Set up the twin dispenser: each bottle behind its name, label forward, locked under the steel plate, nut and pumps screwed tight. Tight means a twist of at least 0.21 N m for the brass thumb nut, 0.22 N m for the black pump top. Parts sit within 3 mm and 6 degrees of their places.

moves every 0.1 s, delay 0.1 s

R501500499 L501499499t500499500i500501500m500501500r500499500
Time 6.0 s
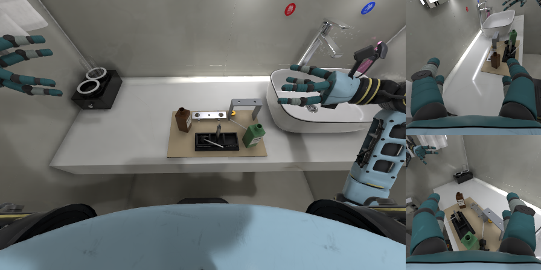C560 R561563330415523548552515584112t519434631i519566631m481566631r481434631e599603248 L402551331582532548540528413112t519566631i519434631m481434631r481566631e378575244

L505502498497499499500t500497501i500504502m500504502r500496502
L511506497493498498500t500493502i500511503m500511503r500489503
L522513494485496495500t500495500i500504500m500504500r500496500
L533519492477494492500t500496499i500502498m500502498r500498498
L543525490471492490500t500495499i500503499m500503499r500497499
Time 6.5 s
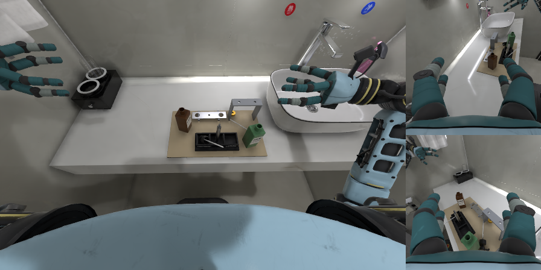C560 R561563330415523548552515584112t519434631i519566631m481566631r481434631e599603248 L410556329581536546546507412102t519559631i519441632m481441632r481559632e378577242

L549529490467491489500t500494501i500510502m500510502r500490502
R500499499 L552531489465490489500t500496500i500504500m500504500r500496500
L553531488464489489500t500490499i500509499m500509499r500491499
L553531488463487490500t500491499e496492489
L553531488463487490500t500490500i500508499m500508499r500492499e494486493
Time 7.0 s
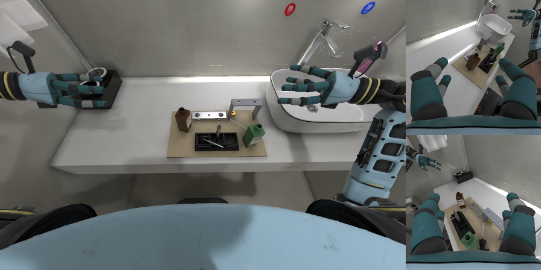C560 R561563330415523548552515584112t519434631i519566631m481566631r481434631e599603248 L433570325580546537558455432078t519546631i519452632m481452632r481548632e379578236

L553532488463486491500t500488500i500510499m500510499r500490499e492481498
L552532488464486491500t500488500i500511500m500511500r500489500e491476505
L553532488464485492500t500489500i500512500m500512500r500488500e488467511
L554531488464485493500t500494500i500512500m500512500r500488500e486449522
L548527488468487494500t500495500i500512500m500512500r500488500e486414528
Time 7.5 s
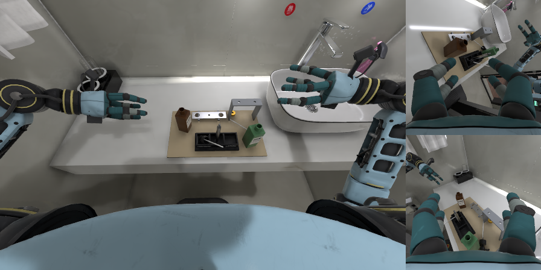C560 R561563330415523548552515584112t519434631i519566631m481566631r481434631e599603248 L457584320580554526559422480047t519531631i519468631m481468631r481532631e374565239

L535522491474487496500t500495500i500506500m500506500r500494500e496399533
L525519495480488498500t500495500i500505500m500505500r500495500e507414535
L523517496482490498500t500496499i500505499m500505499r500495499e513443535
L529519495481490497500t500491497i500515496m500515496r500485496
R500500499 L538524493475487497500t500497499i500504499m500504499r500496499
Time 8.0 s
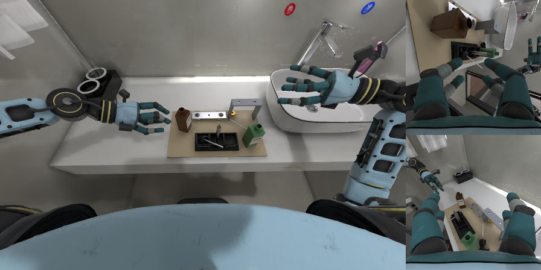C560 R561563330415523548552515584112t519434631i519566631m481566631r481434631e599603249 L470593317578559521556419517025t519522630i519480630m481480630r481520630e376532255

L547528491469483497500t500493499i500509498m500509498r500491498
L552531489466481498500t500503502i500495502m500495502r500505502
L552531489466481498500
L549530489468482499500t500504501
L543526490472484499500
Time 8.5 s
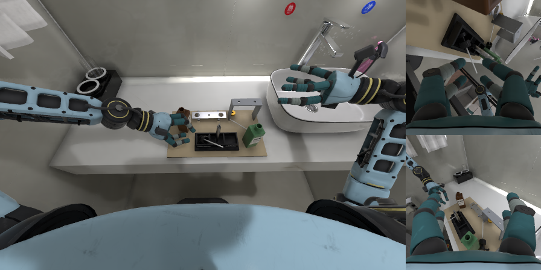C560 R561563330415523548552515584112t519434631i519566631m481566631r481434631e599603248 L490605313576564511544437564030t519524631i519477631m481477631r481523631e393523281

L533519492479487499500
L522512495486491499500
L511506497493495500500
L503502499
hold
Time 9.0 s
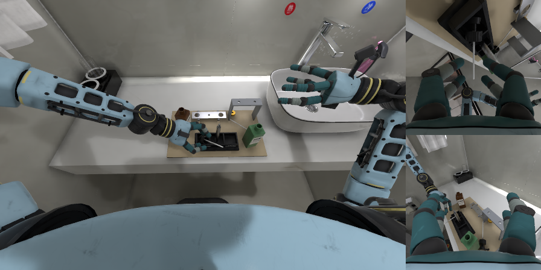C560 R561563329415523548552515584112t519434631i519566631m481566631r481434631e599603248 L500611310575566507535453581031t519524631i519477631m481477631r481523631e403524291

hold
hold
hold
L499499499
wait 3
L499499500
L494498502
L486496507501498500500
L474492512502497500500
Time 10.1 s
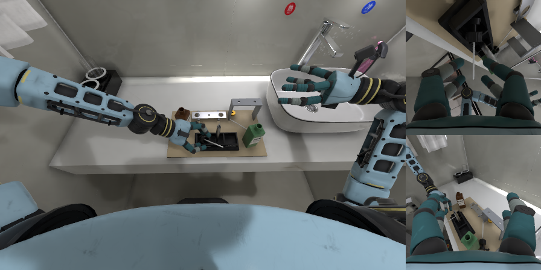C560 R561563329415523548552515584112t519434631i519566631m481566631r481434631e598603248 L498611311575566507535452581031t519524631i519477631m481477631r481523631e401524289

L463489516502496501500
L452486517502495501500e467497466
L444485516502493501500e461502457
L438486512501492501500e457510448
L437489506500492500500e459518443
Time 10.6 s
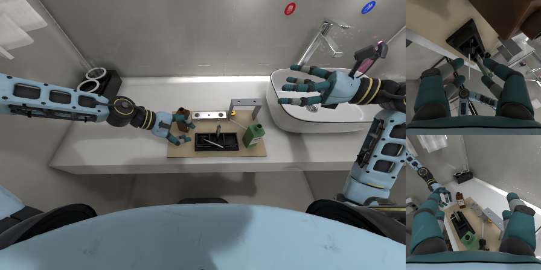C560 R561563329415523548552515584112t519434631i519566631m481566631r481434631e598603248 L479606319573566515528450582031t519524631i519476631m481476631r481524631e386524273

L441493499499492500500e462529440
L449499491497493499500e468541441
L461506485496494498500e476554445
L477512482495496497500e484568452
L495516482495499497500e495577464
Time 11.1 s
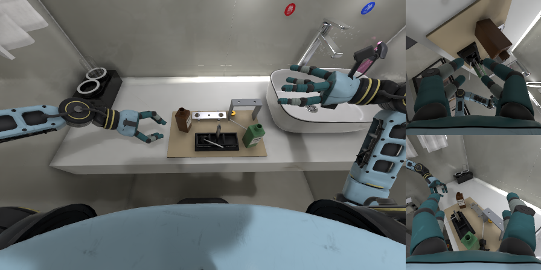C560 R561563330415523548552515584112t519434631i519566631m481566631r481434631e599603248 L457604317573565521518452586031t519524631i519476631m481476631r481524631e372544247

L512517483495502497500e505581476
L528517486495504498500e516583491
L541512490497506499500e525581504
L550507494499507500500e533574516
L554500497502508501500e537563525
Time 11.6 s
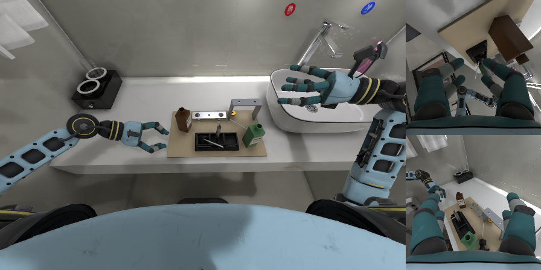C560 R561563330415523548552515584112t519434631i519566631m481566631r481434631e599603248 L466611311577563514520457588031t519524631i519476631m481476631r481524631e379579243

L554495499503508502500e539552530
L550490499504507503500e539540531
L544488499505506503500e536530529
L536488499505504503500e530521525
L526490499504503502500e523514519
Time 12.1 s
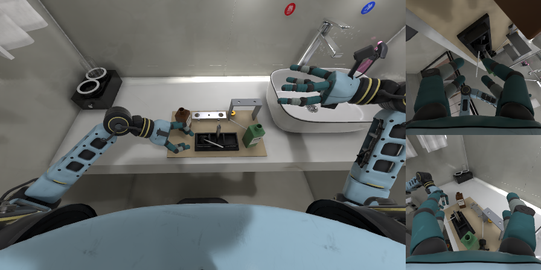C560 R561563330415523548552515584112t519434631i519566631m481566631r481434631e598603248 L489608311575565508532453582031t519524631i519476631m481476631r481524631e395597256

L516492499
hold
L502498499501500500500
hold
hold
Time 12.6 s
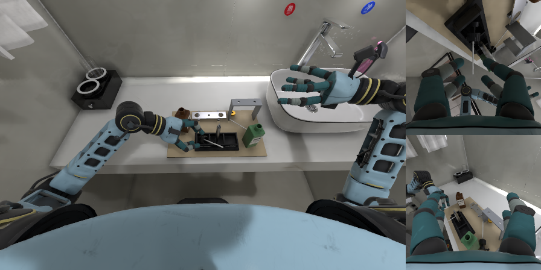C560 R561563330415523548552515584112t519434631i519566631m481566631r481434631e598603248 L493606311574566509533451581031t519524631i519476631m481476631r481524631e399599259

hold
L504504499
L510509500500501500500
L517515500
L522518501
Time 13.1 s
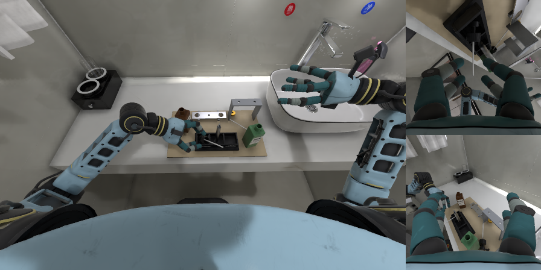C560 R561563330415523548552515584112t519434631i519566631m481566631r481434631e598603248 L496609311575566508534451581031t519524631i519476631m481476631r481524631e401600260

L523519501
L522518501500500500500
L518516500
L515513500
L512511500
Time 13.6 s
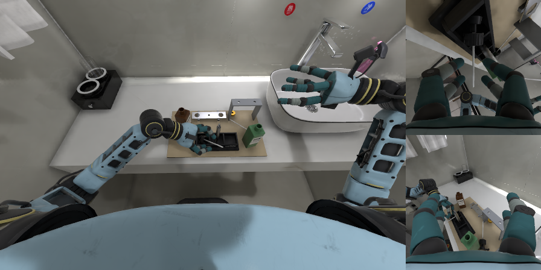C560 R561563330415523548552515584112t519434631i519566631m481566631r481434631e598603248 L506617311575566508534452581031t519524631i519476631m481476631r481524631e408604261

L510509500t500495500i500505500m500505500r500494500
L506506500
Lt500495500i500506500m500506500r500494500
L500500499t500495500i500506500m500506500r500494500
Lt500495500i500506500m500506500r500494500
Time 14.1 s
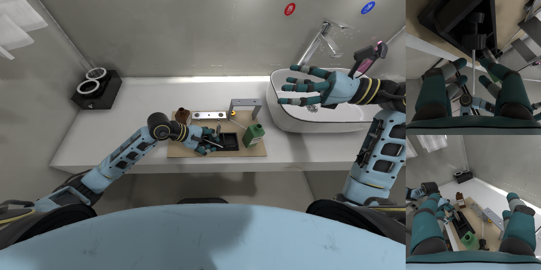C560 R561563330415523548552515584112t519434631i519566631m481566631r481434631e598603248 L509620312575566508534452581019t519518631i519483631m481483631r481517631e410605261

Lt500495500i500506500m500506500r500494500
Lt500495500i500506500m500506500r500494500
Lt500495500i500506500m500506500r500494500
Lt500495500i500506500m500506500r500494500
Lt500495500i500506500m500506500r500494500
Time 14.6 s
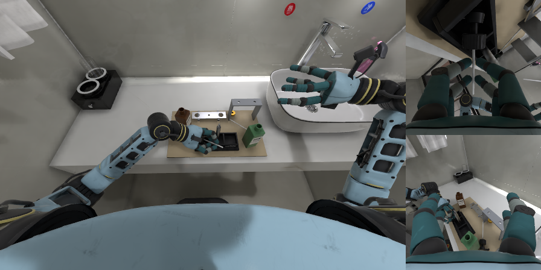C560 R561563330415523548552515584112t519434631i519566631m481566631r481434631e598603248 L509620312575566508534452581003t519510631i519491632m481491632r481509632e410605261

L500498499t500495500i500501500m500501500r500499500
L499492499t500497499i500507497m500507497r500493497
L499484499t500493496i500513493m500513493r500487493
L499474499t500490494i500519490m500518490r500482490
L499468499500501501500t500491495i500517491m500514492r500486492
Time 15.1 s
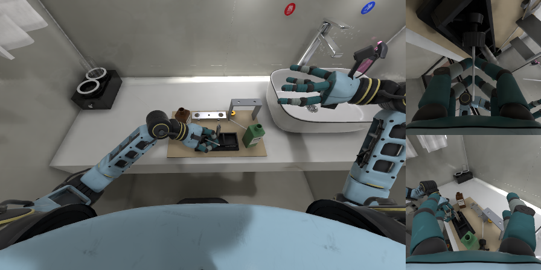C560 R561563330415523548552515584112t519434631i519566631m481566631r481434631e598603248 L508615312575566508534452581000t519505630i519496630m481495630r481504630e410605263

L493474499502504506500t500492496m500514492r500485492
L486486498505507513500m500515492
L479501497507511521500
L474511496508514526500i500514493m500516492r500485492
L472517496507517529500
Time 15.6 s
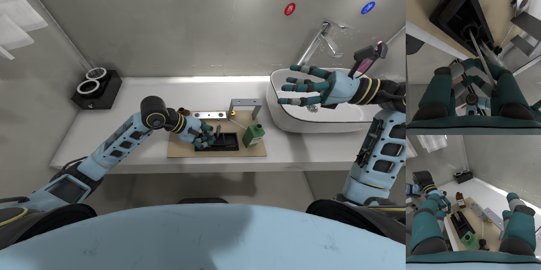C560 R561563330415523548552515584112t519434631i519566631m481566631r481434631e598603248 L501611311556583505557457570000t519506630i519495630m481494630r481505630e410599273

L471519497506518529500e503485523
L471519497505519529500m500516492
L471520496503520529500e503481523
L471520496501521529500e500471528
L471520496500521529500e499463531
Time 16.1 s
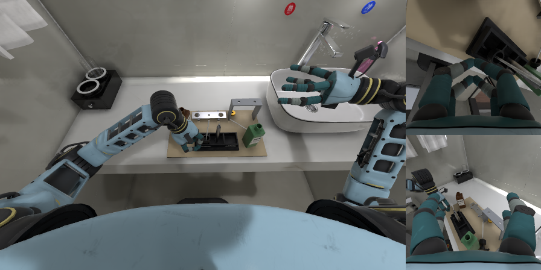C560 R561563330415523548552515584112t519434631i519566631m481566631r481434631e598603248 L489620309521598500586482549000t519506630i519495630m481494630r481505630e410590283

L472519497498519527500e501463529
L475518497497517524500e504467525
L482517498497512517500e504475518
L489516498499507510500e503483512
L495511498e501491506
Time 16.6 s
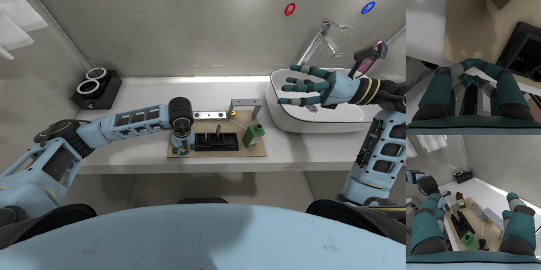C560 R561563329415523548552515584112t519434631i519566631m481566631r481434631e598603248 L479628308488599497595512527000t519506630i519495630m481494630r481505630e411577292

L498505499500501501500
hold
L500500499
hold
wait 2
L500499499502500496500
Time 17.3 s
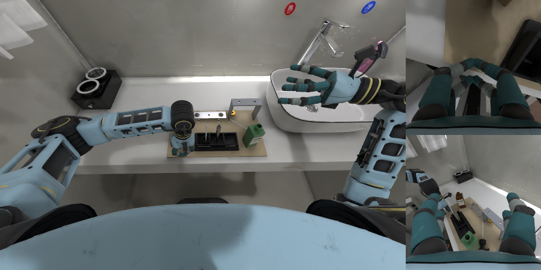C560 R561563329415523548552515584112t519434631i519566631m481566631r481434631e598603248 L478630308487599497596513526000t519506630i519495630m481494630r481505630e411576293

L500498500505500492500t500495498i500509496m500511495r500490495
L501497500508500485500t500501500i500500499m500501499r500499499
L502496500511500480500t500507501i500492501m500493500r500508500
L503496500514500475500t500508501i500490501m500491501r500509501
L503495500516501473500i500492501
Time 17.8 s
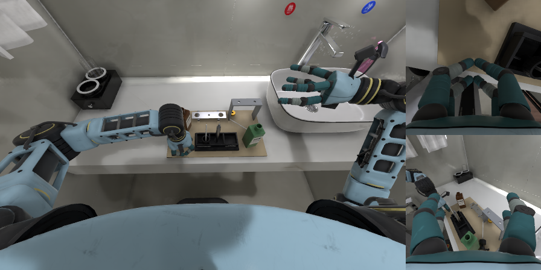C560 R561563329415523548552515584112t519434631i519566631m481566631r481434631e598603248 L480628309514598512595483526009t519513631i519488631m481488631r481512631e400576286

L503495500516501471500t500506500i500493500m500493500r500507500
L504495500517501471500t500505500i500494500m500494500r500506500
L504496500518503472500t500505500i500494500m500494500r500506500
L504496500520506473500t500505500i500494500m500495500r500506500
L504496500524511476500t500505500i500495500m500495500r500505500
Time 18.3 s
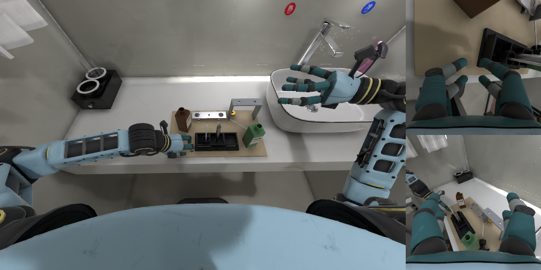C560 R561563330415523548552515584112t519434631i519566631m481566631r481434631e599603248 L483626310550581532582444514024t519521631i519480631m481480631r481520631e384575267

L504496500527514479500t500505500i500495500m500495500r500505500
L504496500530515483500t500504500i500495500m500495500r500505500
L505497500531515485500e495510467
L505498499532514486500t500504500i500495500m500495500r500505500e502525459
L504498499534512488500t500502500i500498500m500498500r500502500
